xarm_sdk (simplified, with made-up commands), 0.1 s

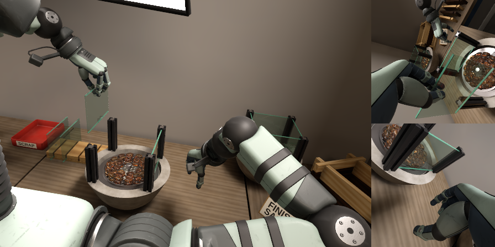R 394 -282 1019, 1 -1 -100, 87 49 0, 30, tips 13 10 105, 12 69 105, 5 36 62, -8 34 55. L 478 18 1197, 25 -5 -97, 2 100 -5, 0, tips 13 -32 104, 20 -43 106, 5 -43 104, -8 -31 50. Base. Camera -181 -263 1490, 88 4 -47, 10 -99 11
right.set_servo_cartesian([393.6, -281.7, 1018.7, 179.9, 0.5, 119.7])
right.set_gripper_position(320)
right.move_thumb(13.0, 9.9, 104.8)
right.move_index(12.5, 69.2, 105.4)
right.move_middle(5.1, 36.5, 61.9)
right.move_ring(-8.4, 33.9, 55.2)
left.set_servo_cartesian([478.0, 17.9, 1197.0, -177.2, 14.6, 179.7])
left.set_gripper_position(0)
left.move_thumb(12.7, -31.9, 104.2)
left.move_index(19.9, -43.0, 105.9)
left.move_middle(5.1, -43.4, 104.2)
left.move_ring(-8.0, -31.5, 49.6)
base.move(0.0, 0.0, 0.0)

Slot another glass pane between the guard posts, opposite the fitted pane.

right.set_servo_cartesian([393.8, -281.8, 1018.6, 180.0, 0.5, 119.7])
right.set_gripper_position(327)
right.move_thumb(13.1, 9.6, 104.8)
right.move_index(12.5, 69.4, 105.4)
right.move_middle(5.2, 36.4, 61.2)
right.move_ring(-8.4, 33.7, 54.6)
left.set_servo_cartesian([455.8, -1.2, 1203.8, -176.7, 14.7, 179.3])
left.move_thumb(15.5, -51.6, 95.3)
left.move_index(17.1, -32.6, 101.7)
left.move_middle(4.4, -35.7, 99.9)
left.move_ring(-8.1, -31.9, 50.0)
